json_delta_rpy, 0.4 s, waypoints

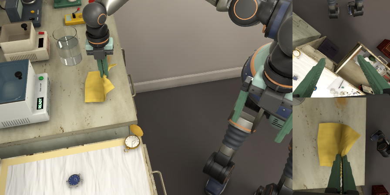R 313 -581 72, 0 0 -100, -57 82 0, 3. L 404 -74 268, 0 0 -100, 0 100 0, 80. Camera 807 -77 751, -54 -36 -76, -55 83 -1

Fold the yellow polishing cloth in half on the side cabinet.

{"right": {"position": {"x": 13.6, "y": -22.3, "z": -30.7}, "rotation": {"roll": -0.3, "pitch": 0.3, "yaw": 0.6}, "grip": 0.06}, "left": {"position": {"x": 0.1, "y": -0.1, "z": -0.1}}}
